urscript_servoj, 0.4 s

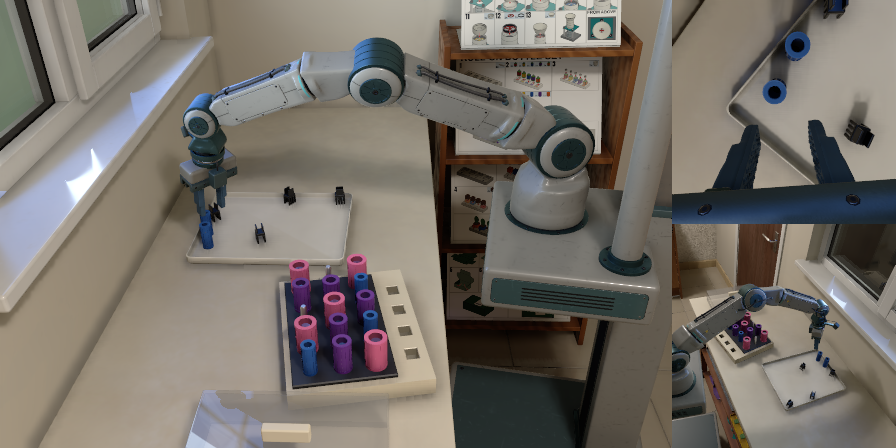R joints -22 60 -25 56 15 60 38, 757 106 123, 15 -11 -98, -57 -82 1, 39. Torso joints 505. Base. Camera 152 1232 841, 24 -81 -53, -97 -25 -5
servoj([-0.3826, 1.0385, -0.4280, 0.9792, 0.2683, 1.0495, 0.6610])
rq_move(164)
set_torso([0.505])
set_base([0.000, 0.000, 0.0000])

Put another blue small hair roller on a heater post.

servoj([-0.3135, 1.1591, -0.4072, 0.7955, 0.2854, 1.1052, 0.6640])
set_base([0.000, 0.000, -0.0003])
